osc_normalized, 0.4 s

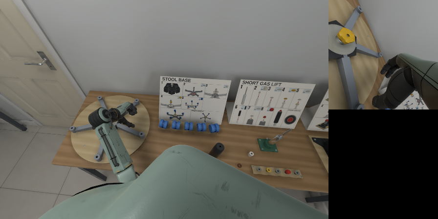R 450 -372 896, -40 -25 -88, 54 -84 0, 68, tips 20 12 149, 31 100 150, 8 100 150, -13 48 80. Base. Head -61 54. Camera 66 -64 1625, 29 -51 -81, -87 -49 0

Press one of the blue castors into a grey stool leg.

[-0.216, -0.071, -0.039, -0.115, 0.136, 0.400, -0.19, 0.000, 0.000, 0.000, 0.000, 0.000, 0.000, 0.000, 0.000, 0.000, 0.000, 0.000, 0.000, 0.000, 0.000, 0.000, 0.000, 0.000]
